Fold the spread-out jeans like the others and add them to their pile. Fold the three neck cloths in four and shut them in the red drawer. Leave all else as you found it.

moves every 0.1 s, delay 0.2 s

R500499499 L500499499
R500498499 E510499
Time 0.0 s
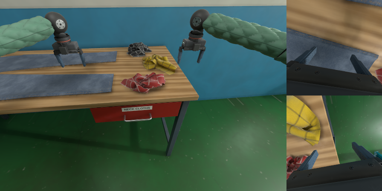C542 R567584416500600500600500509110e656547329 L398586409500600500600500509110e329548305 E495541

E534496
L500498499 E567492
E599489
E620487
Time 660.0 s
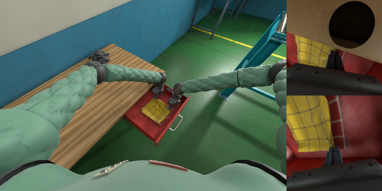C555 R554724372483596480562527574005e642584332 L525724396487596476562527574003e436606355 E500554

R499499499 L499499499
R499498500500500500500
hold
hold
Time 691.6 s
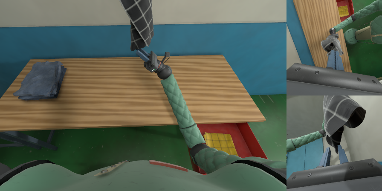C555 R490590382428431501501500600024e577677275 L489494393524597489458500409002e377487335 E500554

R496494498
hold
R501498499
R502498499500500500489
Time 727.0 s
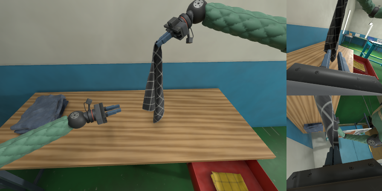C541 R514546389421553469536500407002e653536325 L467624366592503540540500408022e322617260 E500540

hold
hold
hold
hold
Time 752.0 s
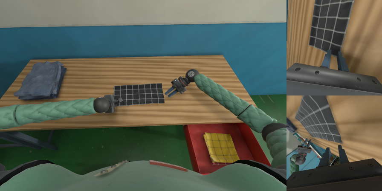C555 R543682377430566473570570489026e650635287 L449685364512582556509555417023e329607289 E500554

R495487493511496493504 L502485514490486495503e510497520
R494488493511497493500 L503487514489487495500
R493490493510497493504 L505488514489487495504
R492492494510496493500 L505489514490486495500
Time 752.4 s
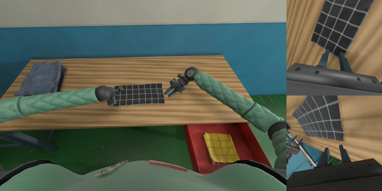C555 R541677374439577481578563503033e654630287 L450679371508589544530540414032e332606295 E500554

R491493495510496493503 L506491514490486495504
R490494496510497493500 L507493515490486495500
R489496497509497493504 L507496516490487496503
R488498497506499492500 L507498517491485497500
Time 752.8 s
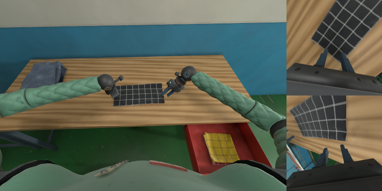C555 R537674372449585490584552517040e655628288 L452675377508595531551523417040e336606302 E500554

R486500497502502492503 L508499519493484499503
R482501496501503491500 L511500521494483500500
R479501497500503491503 L515500523494483500503
R478502497500503492500 L517501524495484500500e531509526
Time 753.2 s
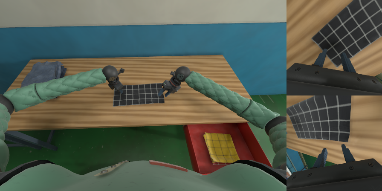C555 R531674371459591496589540520047e652629292 L456675386505598520570511429046e343609309 E500554

R475502497500503492503 L518501525495484500504
R473502496500503492500 L519500525494483500500
R472502496501503492504 L521501523494483500503
R473502497501502492500 L522502521495483500500
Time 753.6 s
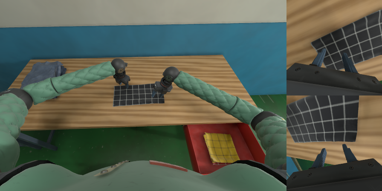C555 R520675370471596498595529515053e642633300 L464676397501599512586505448053e356613319 E500554

R472503497500502491503 L522502519495483500503
R473503497500503491500 L521502517494483500500
R475503497501503492500 L520502513494484500503
R478504498500503492500e470503519 L519502507495485500500
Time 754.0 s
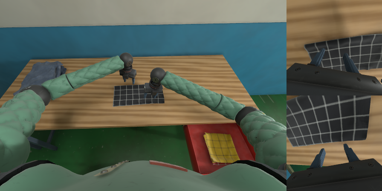C555 R508677369484599499598516512060e629637309 L473678406500600503596501472059e370618328 E500554

R479503499500503493500e471502519 L519502503496485500500
R481504500501502495500 L516503501498489500500
R482506501500501496503 L515505499500493500500
R484506504500501497500 L514506497500495500500
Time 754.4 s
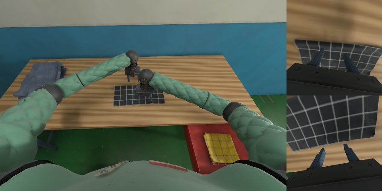C555 R499679369495600500600505507060e617638316 L482679409500600495600500495062e382621332 E500554

R485506506500501498500 L514507496500495500500
R489505505500501499500 L511505496501496500500e512503503
R491503503500501499500 L508503496501497500500
R496501501 L504500497500498500500
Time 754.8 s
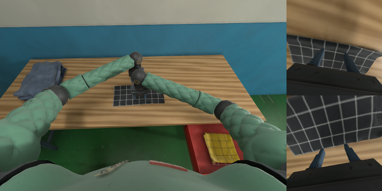C555 R492683371499600500600501506063e608640320 L487683408500600495600500503062e388625333 E500554

hold
R500499499501500500500
hold
hold
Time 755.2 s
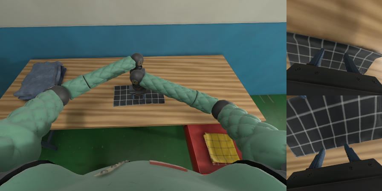C555 R490684372500600500600500505063e605641321 L489684408501600495600500506062e389625333 E500554

hold
Re503488512
Re507475521
Re507470523
R501498499e506470522
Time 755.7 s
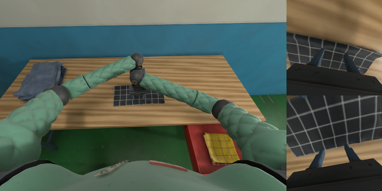C555 R490684371500600500600500505063e606639323 L489684408501600495600500506062e389625333 E500554

Re505471521
Re503471521
Re502469521
Re500469520
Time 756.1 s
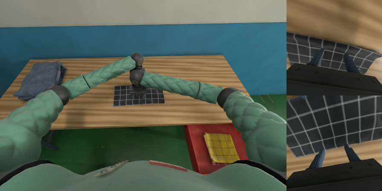C555 R490684371500600501600500505063e609626332 L489684408501600495600500506062e389625333 E500554

Re499469519
Re497469519
Re496469518
Re494469517
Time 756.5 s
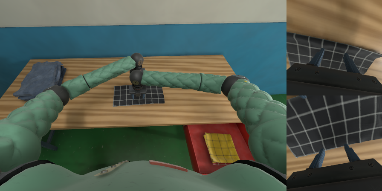C555 R490684371500600501600500505063e611612340 L489683408501600495600500506062e389625333 E500554

Re493469517
Re492470516
Re490468516
Re489468515
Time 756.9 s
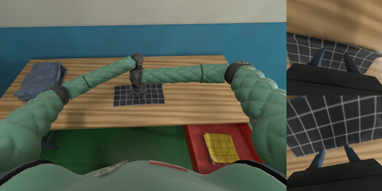C555 R490684371500600501600500505063e610597348 L489684408501600495600500506062e389625333 E500554

Re487469514
Re487469513
Re484469513
Re486476510
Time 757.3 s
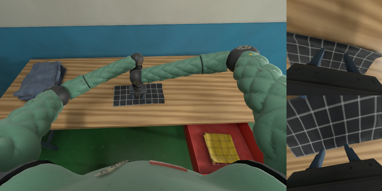C555 R490684371500600501600500505063e606583354 L489684407501600495600500506062e389625332 E500554

hold
hold
hold
hold
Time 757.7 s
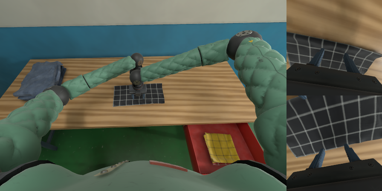C555 R490683371500600501600500505063e602571358 L489684407501600495600500506062e389625332 E500554

R501499499 Le504494506
L501499499e500482513
Le497473517
L500498499e498471518
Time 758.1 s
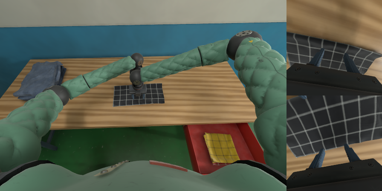C555 R490684371500600500600500505063e602572358 L489684407500600495600500505062e388624333 E500554

Le499472517
Le501472517
Le503472516
Le505472516
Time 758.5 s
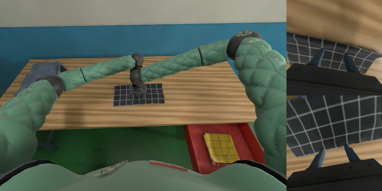C555 R490684371500600500600500505063e602572358 L489684407500600495600500506062e385611339 E500554

Le506471516
Le507472515
Le509472515
Le510473514
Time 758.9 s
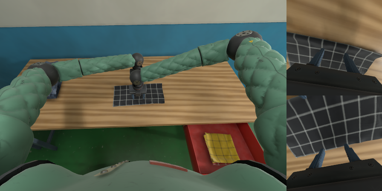C555 R490684371500600500600500505063e602572358 L489684407500600495600500505062e384598346 E500554

Le512473514
Le513475513
hold
hold
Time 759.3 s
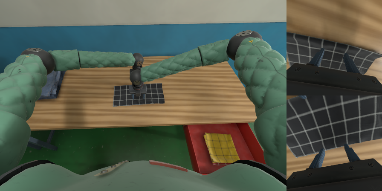C555 R490684371500600500600500505063e602572358 L489684407500600495600500506062e385584351 E500554

hold
R500506499e494505501 L500507499e509506502
R501514499 L500514499
R501516499 L500516499
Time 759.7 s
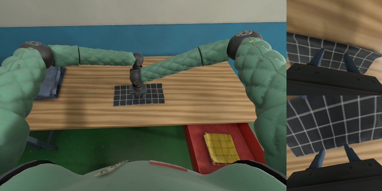C555 R490683371500600500600500505063e602571358 L489683407501600495600500506062e386579353 E500554

R501515499 L500515500
R500513498 L500512500
R501510499 L501510499
R501507499 L501507498
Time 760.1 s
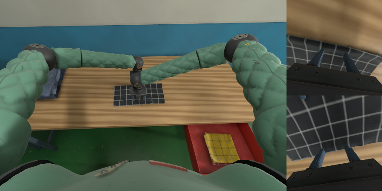C555 R491690371500600500600500505063e601575358 L489690408501600495600500506062e388583353 E500554

R501506499 L500505499
R500505498 L500504499
R500504498 L500504499
R500502499 L500502499
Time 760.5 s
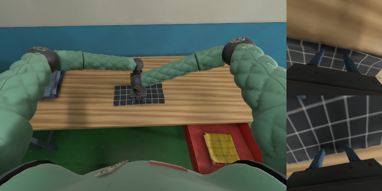C555 R491695371500600500600500505063e600578357 L489695407501600495600500506062e389585352 E500554

R501502499500500500497 L500502499
R501502499500500500490
R501502499500500500490
R500502499500500500503e496501501 L500502499500500500493
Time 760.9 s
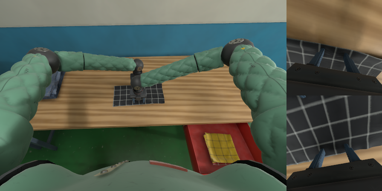C555 R490696372500600500600500505063e600579358 L489696408500600495600500506062e389586353 E500554

hold
hold
R501501499
R501501499500500500493 L500502498500500500493
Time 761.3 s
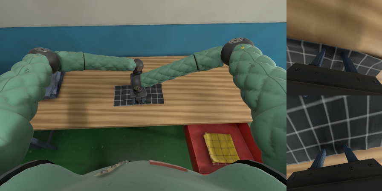C555 R490696372500600500600500505056e599578358 L489696408500600495600500506056e390586353 E500554

hold
hold
hold
hold
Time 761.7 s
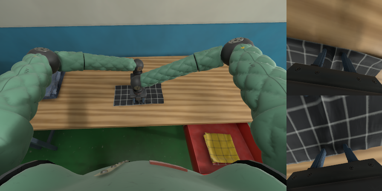C555 R490696372500600500600500505055e599578358 L489696408500600495600500506049e390586353 E500554

hold
R501501499500500500494 L500502498500500500494
hold
hold
hold
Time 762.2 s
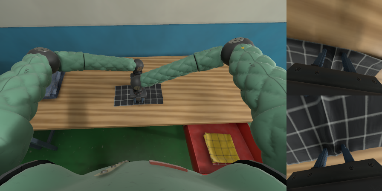C555 R490696371500600500600500505044e599578358 L489696408500600495600500506049e390586353 E500554

R501501499500500500493 L500501498499500500493
hold
hold
hold
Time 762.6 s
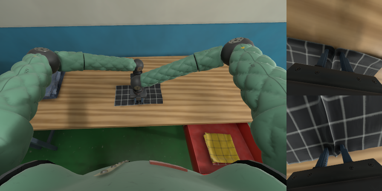C555 R490696371500600500600500506037e599578358 L489696408500600495600500506037e390586353 E500554

R501501499501501500494 L500501498500500500494
hold
R501501499500500500500
hold
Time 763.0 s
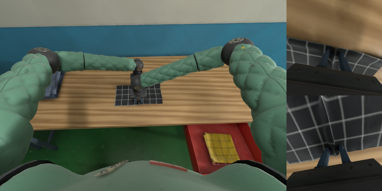C555 R490696371500600500600500505031e599578358 L489696408500600495600500506031e390586353 E500554

R501501499500500500493 L500501498500500500493
hold
hold
hold
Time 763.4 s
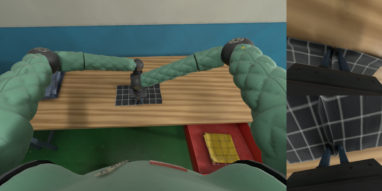C555 R490696371500600500600500505025e599578358 L489696408500600495600500506025e390586353 E500554

R501501499500500500493 L500501499500500500494
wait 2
L500501498
R501501499500500500493 L500501498500500500493
hold
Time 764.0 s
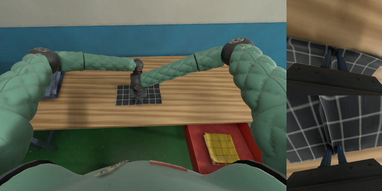C555 R490696371500600500600500505019e599578358 L489696408501600495600500506019e390586353 E500554

hold
hold
R501501499501500499494 L500501498500500500493
R501501499501500499494 L500501498500500500493
R501501499500500500500
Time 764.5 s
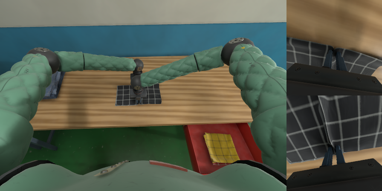C555 R490696371500600500600500505005e599578358 L489696408501600495600500506007e389586353 E500554

hold
hold
hold
hold
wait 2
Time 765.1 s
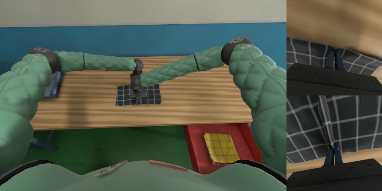C555 R490696372500600500600500505005e599578358 L489695408501600495600499506006e389586353 E500554

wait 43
R501499499 L500500499
R501497499 L500498499
R501494499 L500494499
R501491498500500500495 L500491499500500500490
R500488498 L500489499e505496503
R500487498 L500487498
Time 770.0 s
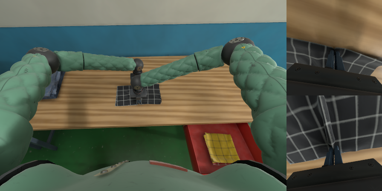C555 R491695371500600500600500505004e600578357 L489694408501600495600500506004e389586352 E500554

R500486499 L500485499
R500487499 L500486499
R500485499 L501485499
R500484499e498493502 L501485499
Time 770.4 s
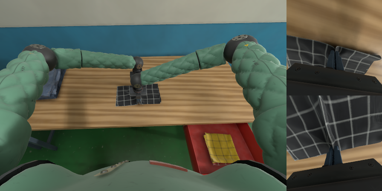C555 R491690371500600500600500505003e601575358 L489690408501600495600499506002e388582353 E500554

R500482499 L500482499
R500481499 L500481499
R501479499 L500479499
R501480498 L500479499e503493503
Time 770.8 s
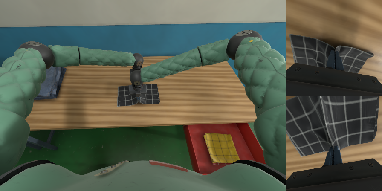C555 R490683371500600500600500505003e602571358 L489683408501600495600499506002e386579353 E500554

R501479499 L501478499e504491504
R500478499 L501478499
R500478499e501489501 L500478499
R500479499e500490501 L500478499
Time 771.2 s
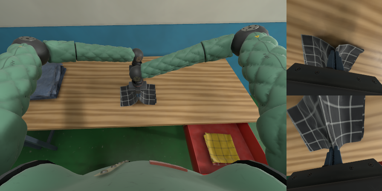C555 R491674371500600500600500505003e604566358 L489674408501600495600499506002e384574353 E500554

R500479499e500490501 L501479499
R501479498 L501479499
R502478498 L501478499
R502477499 L502477499
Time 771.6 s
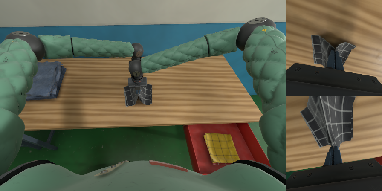C555 R490665371500600500600500505003e605560358 L489665408501600495600499506002e383569353 E500554

R502478499 L503477499
R503478499 L503478499e507493504
R503478499 L503478499e506490504
R503478499 L503477499
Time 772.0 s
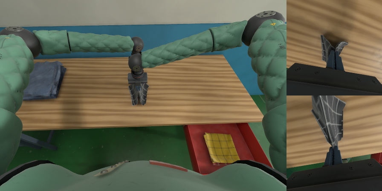C555 R491656371500600500600500505003e608554358 L489656408501600495600499506002e381565353 E500554

R503482498 L502482498
R502486499 L502486499
R501493499
L501497499
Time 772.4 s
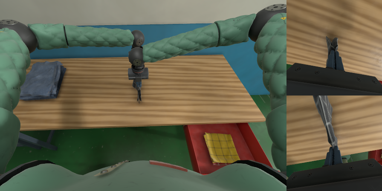C555 R492647371500600500600500505003e610550357 L490647408501600495600499506002e381560354 E500554

R500499499
hold
hold
hold
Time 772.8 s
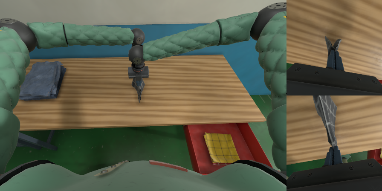C555 R492646371500600500600500505003e610549357 L491646408501600495600500506002e381559354 E500554

hold
hold
hold
hold
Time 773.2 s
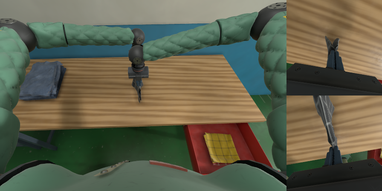C555 R492646371500600500600500505003e610549357 L491646408501600495600499506002e381559354 E500554

R506498499500498500500e502499499 L504498499500498500500
R513497500500496500500 L507497499500496500500
R521495501500493500500 L511496499500493501500
R526495501500491500500 L514495499500491500500
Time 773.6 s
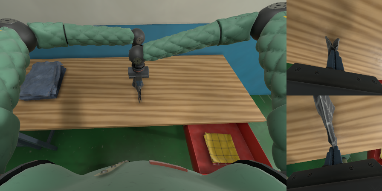C555 R493646371500600500600500507003e611548356 L491646408501600495600499507002e382559354 E500554

R527495501500491500500 L516494499501491500500
R527495502500491500500 L515495499500491500500
R527495503500490500500e521495489 L515496500500490500500
R527496502500490499500 L514496500500490500500
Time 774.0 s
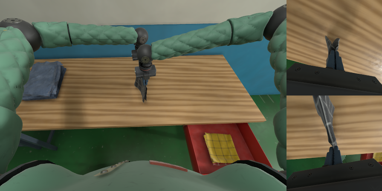C555 R503645372500600500598500519003e620547352 L496644408501600495598500519002e385559356 E500554

R526497502500490499500 L514496499500490500500
R526497503500490500500 L515497499500490500500
R527497503500490500500 L515497499501490500500e517502506
R526497502500490500500 L515497499501490500500
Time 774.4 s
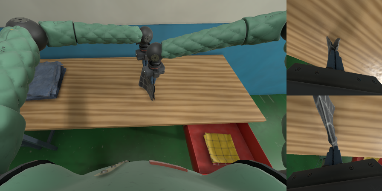C555 R515643373500600500594500533003e630544346 L503643408502600495594500533002e390560358 E500554

R526497503500490500500e517499488 L516497498500490499500
R526498503500490499500e515499489 L515498498500490499500
R525499503500490499500e515499489 L514498498500490500500
R526499504500490499500 L515498497500490500500
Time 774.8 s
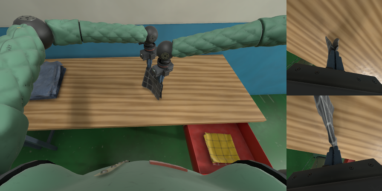C555 R527642375500600500588500547003e640543340 L510642408503600495588500547002e395559360 E500554

R526498504500490500500 L515498496500490500500
R525498504500489500500 L515498495500489500500
R526497504500489500500 L516497495500489500500
R526498504500490499500e512499489 L516498496501490500500
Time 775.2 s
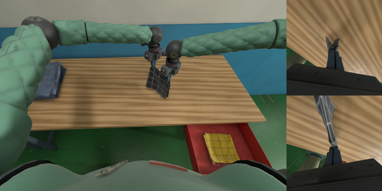C555 R537643377500600500581500558003e648542333 L516643407503600496581500559002e400560361 E500554

R525498505500490499500e512499489 L515499495501490500500
R524498505500490500500e511501489 L515498495500490499500
R519499503500492500500 L512498496500492499500
R514498502500494499500 L509498496500494500500
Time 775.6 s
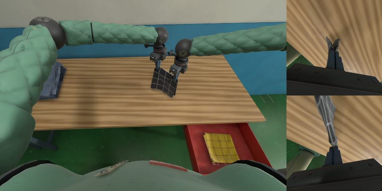C555 R550642380500600500569500572003e655541326 L524642406504600497569500572002e406561363 E500554

R506498501
R501498500
hold
hold
